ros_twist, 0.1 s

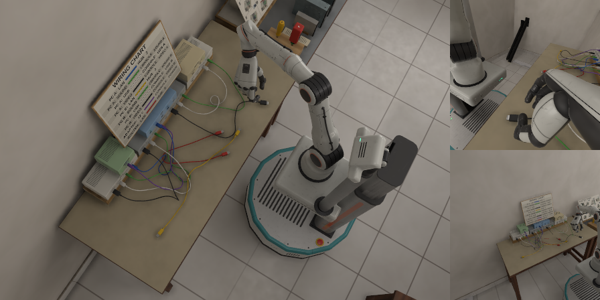R 445 -105 77, -44 -6 -89, -16 99 1, 16, tips 24 40 155, 24 93 157, 9 61 105, -14 57 93, -31 55 85. Base. Camera 186 834 1973, 13 -31 -94, -85 -52 6

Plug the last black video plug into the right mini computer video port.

twist: {linear: {x: 0.013, y: -0.003, z: -0.125}, angular: {x: -0.02, y: -0.05, z: 0.36}}
gripper: {position: 0.016}
thumb: {thumb_x: 0.000, thumb_y: 0.000, thumb_z: 0.000}
index: {index_x: 0.000, index_y: 0.000, index_z: 0.000}
middle: {middle_x: 0.000, middle_y: 0.000, middle_z: 0.000}
ring: {ring_x: 0.000, ring_y: 0.000, ring_z: 0.000}
little: {little_x: 0.000, little_y: 0.000, little_z: 0.000}
cmd_vel: {linear: {x: 0.000, y: 0.000}, angular: {z: 0.00}}
